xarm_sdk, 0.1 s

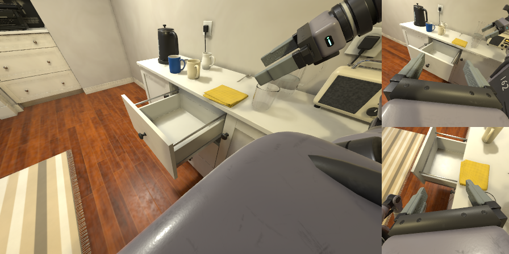R 257 -417 994, 69 17 -70, 38 -91 15, 94. L 353 82 1024, 40 -89 -22, -91 -41 -3, 94. Camera 122 -55 1094, 57 -49 -66, -65 -76 0
right.set_servo_cartesian([257.0, -416.9, 993.6, 167.6, -44.2, 31.1])
right.set_gripper_position(850)
left.set_servo_cartesian([353.3, 81.9, 1024.0, -172.2, -77.4, -73.5])
left.set_gripper_position(850)

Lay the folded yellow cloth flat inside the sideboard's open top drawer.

right.set_servo_cartesian([299.1, -424.0, 974.7, 171.8, -37.1, 25.9])
left.set_servo_cartesian([353.3, 81.8, 1024.0, -172.2, -77.3, -73.5])
